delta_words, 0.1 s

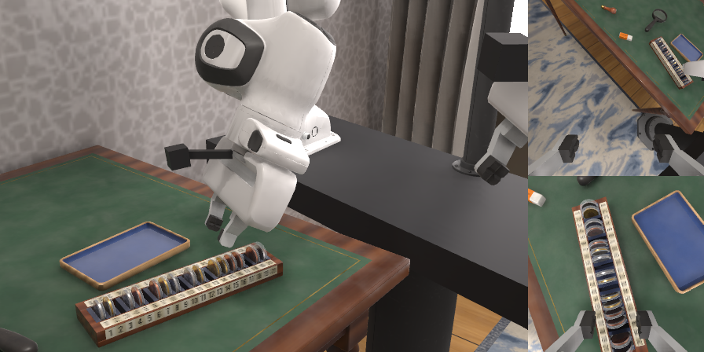R -55 360 694, -42 87 -25, -36 10 93, 43. L 189 182 398, -59 81 3, -12 -13 98, 80. Camera 435, 0 38 92, 100 0 0

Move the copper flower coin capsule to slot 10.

R right 6 down 7 near 3 tipaway 2 ccw 10 tipleft 5 L right 0
